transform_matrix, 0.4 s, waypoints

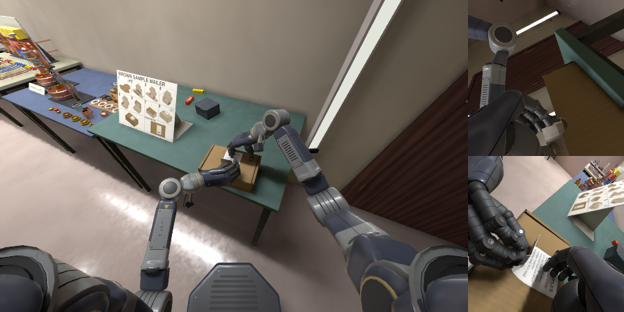R 551 -32 872, 0 -3 -100, 36 93 -3, 65, tips 15 7 124, 22 87 125, 4 86 125, -13 87 121, -27 88 110. L 489 13 884, 89 -40 -22, 40 92 -6, 24, tips 15 -27 124, 21 -66 125, 4 -66 125, -12 -66 121, -27 -68 109. Base. Head 0 49. Camera 110 -1 1382, 66 0 -75, 0 -100 0
right matrix: -0.934 0.357 0.000 0.551 0.357 0.934 -0.032 -0.032 -0.012 -0.030 -0.999 0.872; gripper: 0.065; thumb: 0.015 0.007 0.124; index: 0.022 0.087 0.125; middle: 0.004 0.086 0.125; ring: -0.013 0.087 0.121; little: -0.027 0.088 0.110
left matrix: -0.231 0.396 0.889 0.489 0.033 0.916 -0.400 0.013 -0.972 -0.063 -0.225 0.884; gripper: 0.024; thumb: 0.015 -0.027 0.124; index: 0.021 -0.066 0.125; middle: 0.004 -0.066 0.125; ring: -0.012 -0.066 0.121; little: -0.027 -0.068 0.109
base: 0.000 0.000 0.000
head: -0.001 0.850

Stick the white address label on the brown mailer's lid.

right matrix: -0.936 0.353 -0.015 0.550 0.353 0.934 -0.050 -0.033 -0.004 -0.052 -0.999 0.866; gripper: 0.067; index: 0.021 0.088 0.125; middle: 0.004 0.090 0.127; little: -0.027 0.090 0.109
left matrix: -0.232 0.396 0.888 0.487 0.033 0.916 -0.400 0.015 -0.972 -0.063 -0.226 0.883; gripper: 0.023; ring: -0.012 -0.065 0.121
head: -0.003 0.849
